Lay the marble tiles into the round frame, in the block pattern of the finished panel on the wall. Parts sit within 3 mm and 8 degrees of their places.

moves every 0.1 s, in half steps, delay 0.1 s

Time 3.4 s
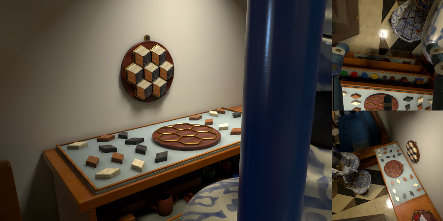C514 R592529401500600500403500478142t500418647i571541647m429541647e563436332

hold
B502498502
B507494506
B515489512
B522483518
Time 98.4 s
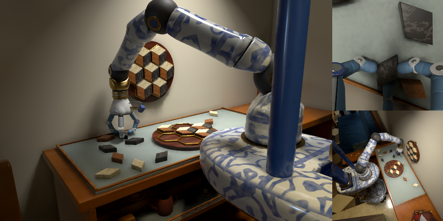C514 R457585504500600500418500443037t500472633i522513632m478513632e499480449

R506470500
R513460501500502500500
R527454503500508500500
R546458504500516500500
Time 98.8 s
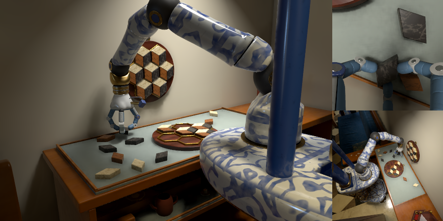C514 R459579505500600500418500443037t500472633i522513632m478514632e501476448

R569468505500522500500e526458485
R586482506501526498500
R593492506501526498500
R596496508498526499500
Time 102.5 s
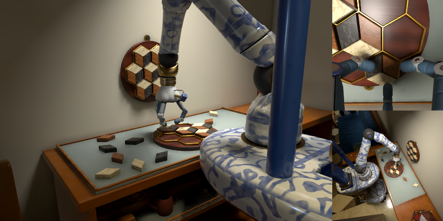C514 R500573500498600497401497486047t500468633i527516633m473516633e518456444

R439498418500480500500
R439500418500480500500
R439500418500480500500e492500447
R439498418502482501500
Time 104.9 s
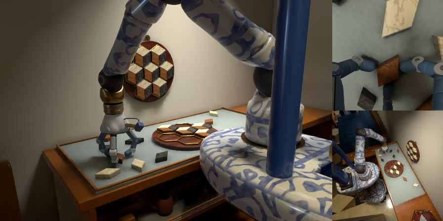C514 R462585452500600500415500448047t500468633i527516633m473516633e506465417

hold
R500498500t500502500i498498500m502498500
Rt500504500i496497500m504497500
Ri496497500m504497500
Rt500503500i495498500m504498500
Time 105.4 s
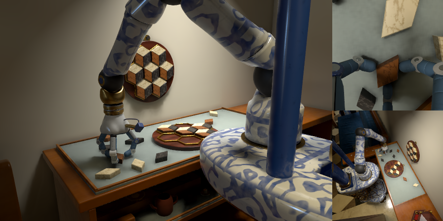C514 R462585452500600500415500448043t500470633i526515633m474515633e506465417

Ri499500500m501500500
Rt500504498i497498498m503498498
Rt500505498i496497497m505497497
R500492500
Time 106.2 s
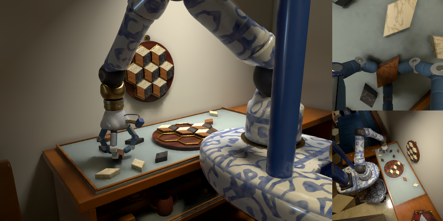C514 R462581452500600500415500447038t500473633i523514632m477514632e508463417

R546456519500484500500e541460506
R566466528500480500500e544458514
R581478534500476500500e548458524
R590488539500474500500
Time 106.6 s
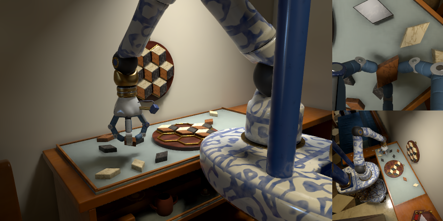C514 R472573456500600500420500439038t500473633i523513633m477514632e517455419

R592496538501474498500
R592500538501474498500
R592500538501476498500
R592498538501476498500
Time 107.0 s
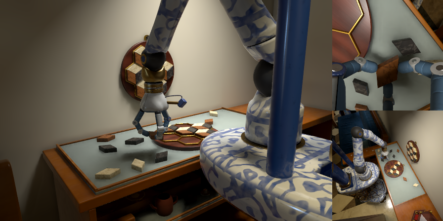C514 R494572465499600500436499423038t500473633i523513633m477514632e527447427

R590500538501474498500e536482528
R580506536501474498500
R568510528501478498500m503496498
R552512521501484498500
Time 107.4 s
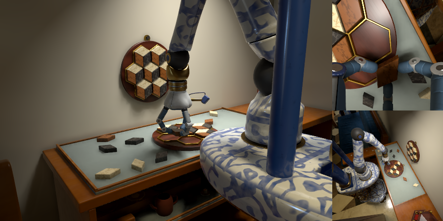C514 R512573472499600500451499413038t500473633i523513633m477514632e536443434

R535512515501488498500
R517508507
R504502502500498500500
R500500500
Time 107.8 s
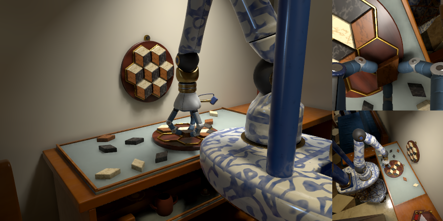C514 R518575474500600500458500409038t500473633i523513633m477514632e538442438

hold
R500502500501500498500
R501512503
R501522503502500496500
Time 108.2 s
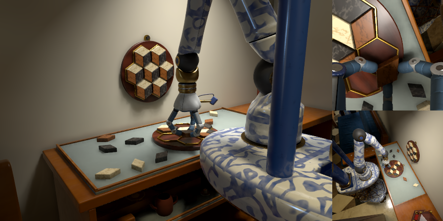C514 R518575474500600500458500409038t500473633i523513633m477514632e537443438

R501524503
R500520500
R500512500
R501508498t500503498i497497498m502497498
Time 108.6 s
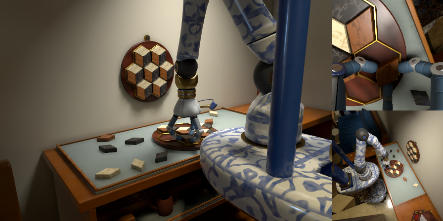C514 R519580475502600501458501409038t500473633i523513633m477514632e533445441

R499504497t500501500i499499500m501499500
R499502497t500499500i501500500m499500500
Rt500499500i501501500m499501500
R500496500t500498500i502501500m498501500
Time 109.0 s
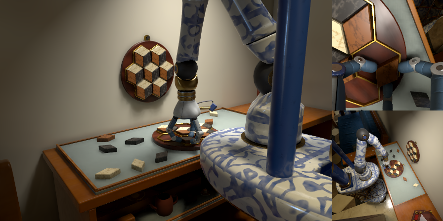C514 R518581474502600501458501409039t500471633i524514633m476514633e532446441

R500476500t500498500i502501500m497502500
R500460500t500497500i503501500
R502470501i503501500m498501500
R500488500
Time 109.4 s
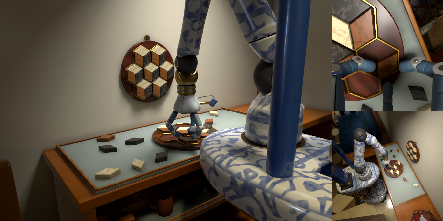C514 R518576474501600501458501409045t500469633i526515633m474515633e535444439

hold
hold
R488494486500508500500
R471488471500518500500e495500470
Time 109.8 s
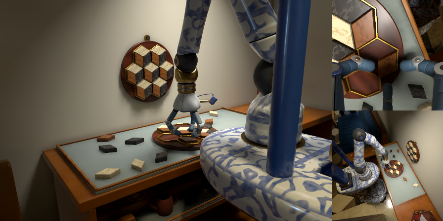C514 R518575474502600500457501410047t500468633i528515633m473516633e537443438

R454486455500526500500e492500458
R441488443499532502500e491502455
R435492438499534502500
R434496434499534502500
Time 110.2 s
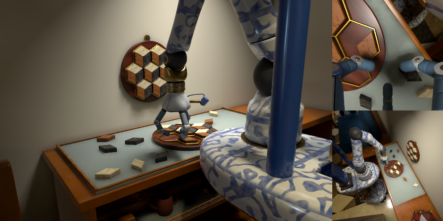C514 R507573464501600500440501420047t500468633i528516633m473516633e535443429

R435500436499534502500
R437500437499534502500
R435500436499534502500
R437500437499534502500e477520451
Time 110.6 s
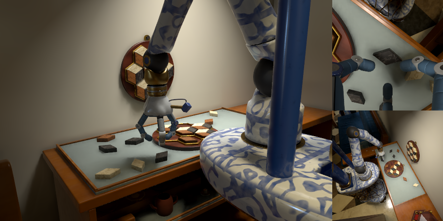C514 R493572451501600501421501438047t500468633i528516633m473516633e531445420

R441508443499534502500e472524452
R452516450499532502500e472524462
R465520464499524502500e476522475
R477518477499516502500e481518483
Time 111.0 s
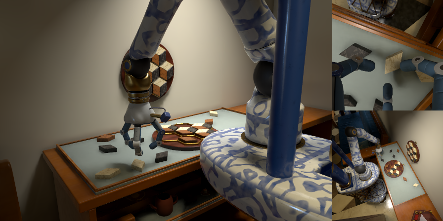C514 R481575439501600501409501459047t500468633i528516633m473516633e525450410

R489512489497510501500e488510493
R497504497
hold
hold
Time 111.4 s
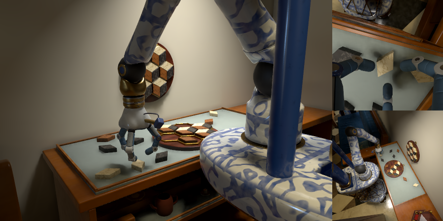C514 R479577437500600500406500465047t500468633i528516633m473516633e522453407

hold
hold
R501498503
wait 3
R500516504502498501500
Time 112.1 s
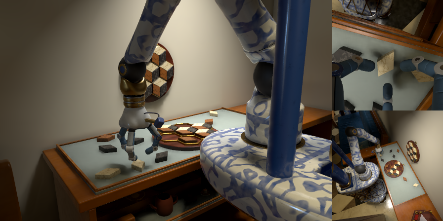C514 R479577437500600500406500465047t500468633i528516633m473516633e522452408

R501530507502496501500
R501534507
R501528503
R500520500
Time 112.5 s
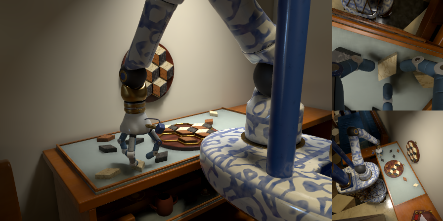C514 R480582438500600501407500463047t500468633i528516633m473516633e519455409

R499512502t500502500i498499500m502499500
Rt500505500i496498500m504497500
hold
Rt500503499i495498500m504497500
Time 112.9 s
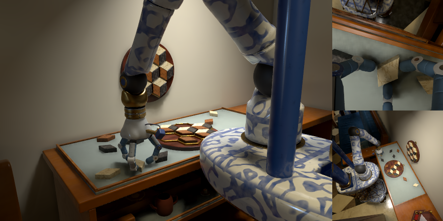C514 R479585439500600501407500463044t500470633i526515633m474515633e517456409

Rt500506500i495497500m505498500
Rt500503499i498499499m502499499
Rt500504498i496497497m504498497
Rt500504497
Rm504497497
R500492500
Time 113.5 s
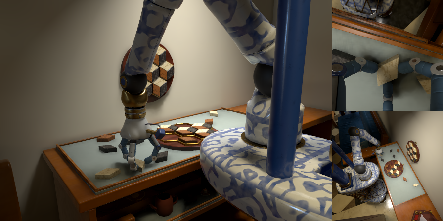C514 R479585438500600501407500463037t500473633i523514633m477514632e517456409

R502484501
R505470504
R507460509500502500500
R517454522500516500500
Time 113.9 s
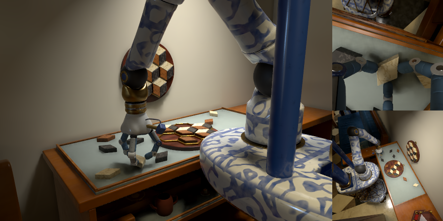C514 R480580439500600500407500463037t500473633i523514633m478514632e519454409

R530458536500534500500
R546470556500548500500e524482510
R555484571500556500500
R558494574501558498500
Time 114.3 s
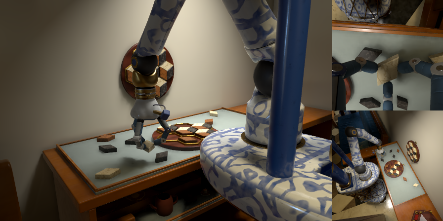C514 R488573448499600500401499490037t500473633i523514633m478514632e526449411

R562498575501558498500
R562498575501558498500
R560498575500558500500e491504527
R562500575500558500500m503496499
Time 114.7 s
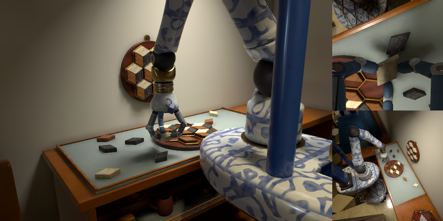C514 R499572462500600500404500528037t500473633i523514633m478514632e527447418

R560502575501558498500
R556504569501556498500
R547506559503552499500
R535508541503540499500e478516521
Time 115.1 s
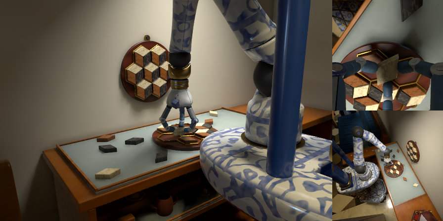C514 R513573479500600499428500569037t500473633i523514633m478513633e524449426

R522508526500528500500e479514515
R510506513500516500500e488508508
hold
hold
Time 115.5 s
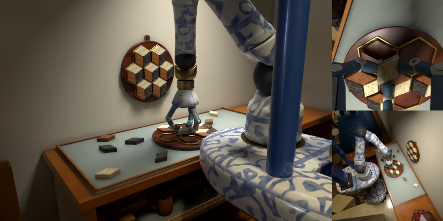C514 R517574484500600500442500582037t500473633i523514633m478513633e520451429

R500498500i498496498m503496498
R502500501
R503508503499498497500
R503514503498496495500
R501514503500498496500
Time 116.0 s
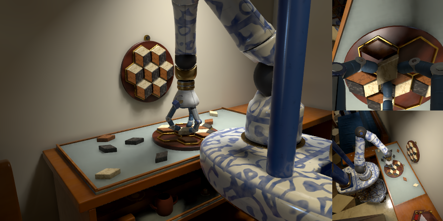C514 R518575484501600500442501581037t500473633i523514632m478513633e519452430

R500512500
R500510496
R496510494t500503499i498497499m502497498
R498508495t500501500i499499500m501499500
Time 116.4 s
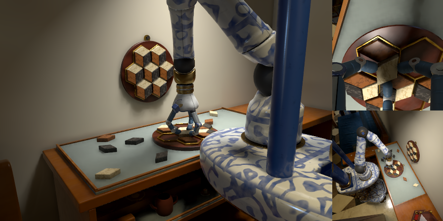C514 R518578484503600500441502581037t500473633i523513632m478513633e517454431

R499504497t500499500i501500500m499500500
R500502500t500498500i501501500m499501500
R500500500t500497500i502501500m498501500
R500498500t500497500i503502500m497502500
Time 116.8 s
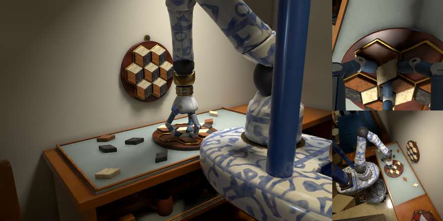C514 R518579483503600500441502581038t500472633i523514633m477513633e516455431

R500494500t500497500i503502500m496502500
R500484500i503501500
R500476500
R502484501
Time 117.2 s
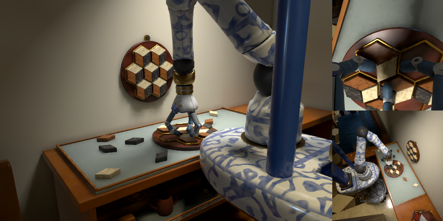C514 R517578484502600500441502581045t500469633i526516633m474515633e517454430

R502494501
hold
hold
R488494482500494500500
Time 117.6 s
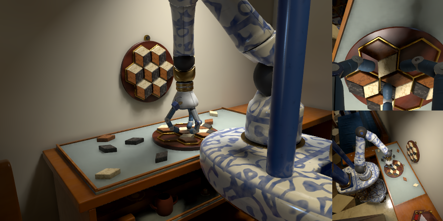C514 R518575484502600500441502581046t500468633i527516633m473516633e519453429

R473488461500486500500
R461486436500480500500e520486448
R452486422499476502500e525486439
R447492415499474502500e526488442
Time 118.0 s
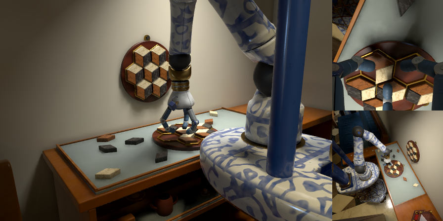C514 R513574476503600500434502575046t500468633i527516633m473516633e522450422

R448498416499472502500e523494451
R452508422499474502500e512498462
R459516433498476504500e503504473
R469520450498482504500e495506485
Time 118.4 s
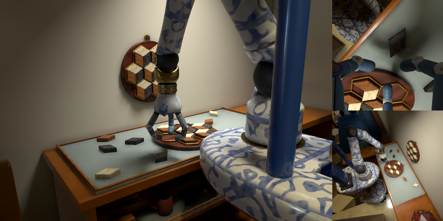C514 R502573458502600501420501560046t500468633i527516633m473516633e526449411

R481518468499486502500
R491510485
hold
hold
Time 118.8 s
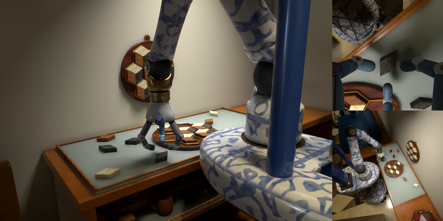C514 R497577451500600501414500552046t500468633i527516633m473516633e525451408

R500516504497502501500
R500532506498504499500
R499534508500504500500
R499528502
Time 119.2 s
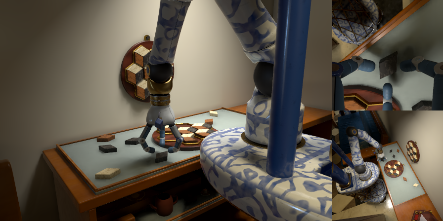C514 R497580451500600500415500553046t500468633i527516633m473516633e521452410

R502520501
R500512500
hold
hold
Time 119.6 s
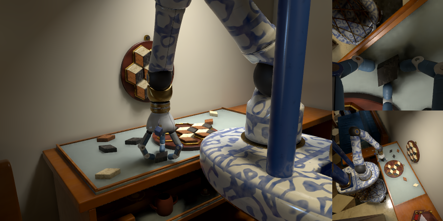C514 R497585452500600500416500553046t500468633i527516633m473516633e518455412

Rt500502500i497499500m503498500
Rt500504500i495498500m505497500
hold
Rt500504500i496497500m505497500
Rt500502499i499499499m501500499
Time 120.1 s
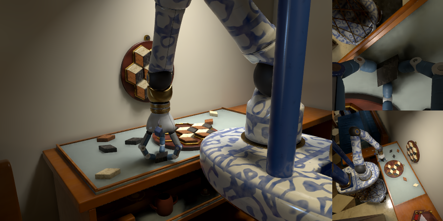C514 R497585452500600500416500554040t500471633i524514633m476514633e518455412

Rt500503498i497498498m503498498
Rt500504498i495497497m505497497
R502494501
R502484501m504497498
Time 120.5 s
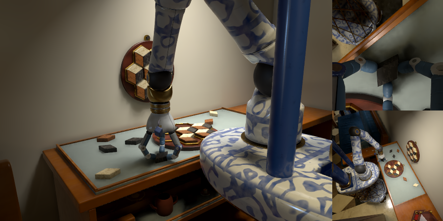C514 R497585452500600500416500554037t500472632i523514632m478513632e518455412

R503470503
R508458508500498500500t500504498i497497498
R516454518500490500500e536476498
R527458529500480500500
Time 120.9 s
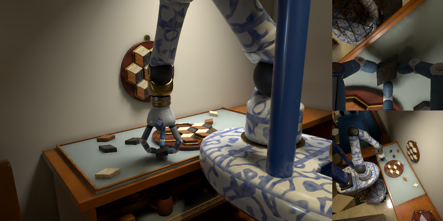C514 R497579453500600500415500553036t500472633i522514632m479513632e523451411

R541470541501472498500
R552482552501468498500
R555492555501466498500
R557498556501466498500
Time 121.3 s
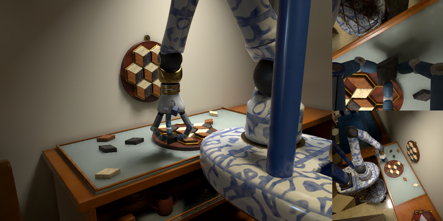C514 R506573461500600500407500536036t500473632i522514632m479513632e530446417

R557500556500466500500
R557502556500466500500e509496545
R552504552501468498500
R543508542503470499500t500504499i498496498m502496498
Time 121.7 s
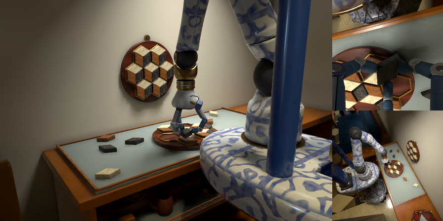C514 R518573472499600499401499511036t500473632i522514632m479513632e534443429

R531510530503476499500
R520508519501482498500
R509504510
R503502503
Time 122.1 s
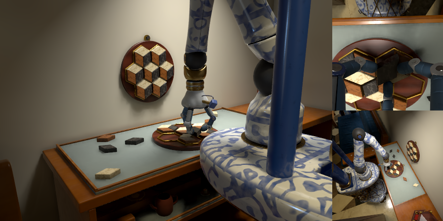C514 R525574479500600500400500492036t500472633i522514632m479513632e534444436

hold
hold
R503500499501500507500
R504500500502498512500
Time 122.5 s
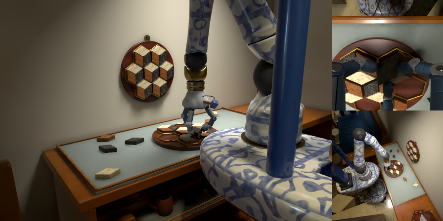C514 R526575480500600500400500491036t500472633i522514632m479513632e534444436

R504504500
R502512501
R500514500
R500512500
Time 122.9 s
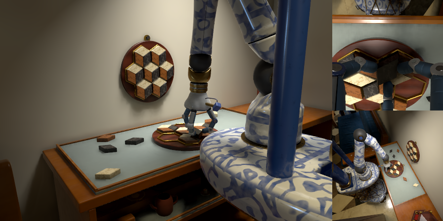C514 R526576480495600501401495490036t500472633i522514632m479513632e536443439

R496510500
R491510501t500503499i499497499m501497499
R493506501t500501500i500499500m500499500
R497504501t500499500i501500500m499500500
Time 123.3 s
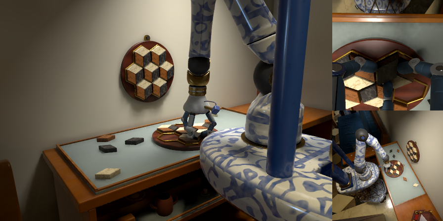C514 R525579480496600501401496490036t500472633i522514632m479513632e534445441

Rt500499500i501501500m499501500
Rt500498500i502501500m498501500
R500498500t500497500i503502500m497502500
R500494500t500495501i503502500m497502500
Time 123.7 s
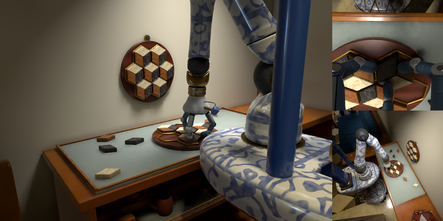C514 R525579480496600501401496490039t500471632i523515632m477514633e533445441

R500486500t500496500m497502500
R500480500t500499500i502501500m497501500
R500484500i502500500
hold
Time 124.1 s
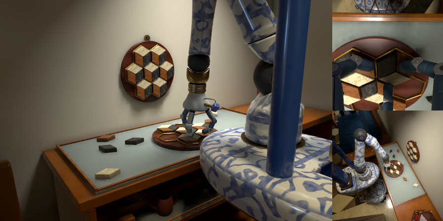C514 R525576480495600501401495490047t500467633i526516633m474516633e535444439

hold
hold
R509494521500498500500
R517488548500494500500
R525486575500492500500e489512532
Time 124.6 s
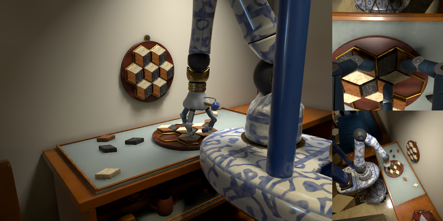C514 R525575481495600501401495490047t500468633i527516633m473516633e536443439

R529488592501490498500
R532492600501490498500
R535498603501490498500
R534500605501490498500
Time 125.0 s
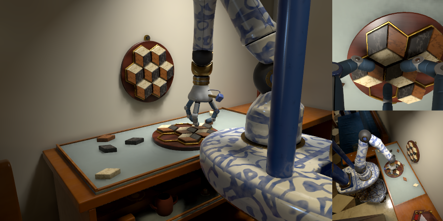C514 R531573500496600500402496483047t500468633i527516633m473516633e534447449

R533500603501488498500
R533500603501488498500e492540566
R533500603501490498500e495542565
R533500603503490499500e503544566
